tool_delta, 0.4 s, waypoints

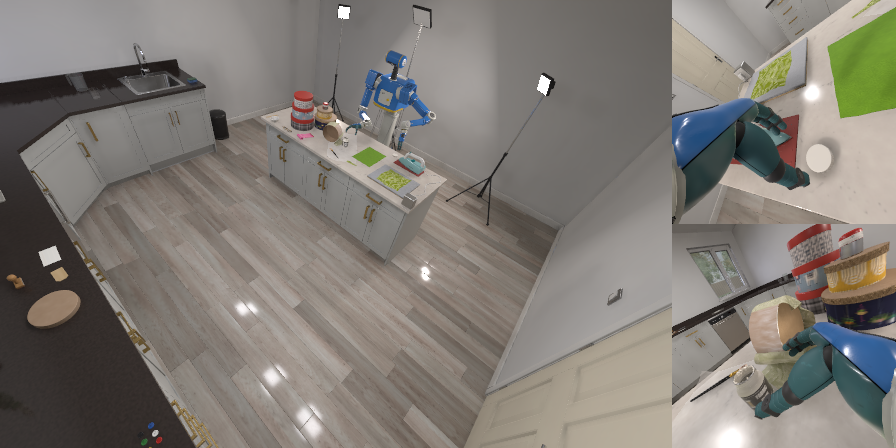R 336 1412 2705, -39 45 -80, -90 -1 43, 92, tips 15 -7 124, 21 100 126, 4 100 126. L 818 1419 2532, 0 100 0, 15 0 99, 75, tips 15 -2 125, 21 -92 125, 4 -92 125. Base. Camera 1527, 9 72 69, 99 -12 0

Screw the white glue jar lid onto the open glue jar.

R494500527499498502489t500507502i500497500m500499500 L504499522500500499493t500497500i500504500m500502500 B500500500
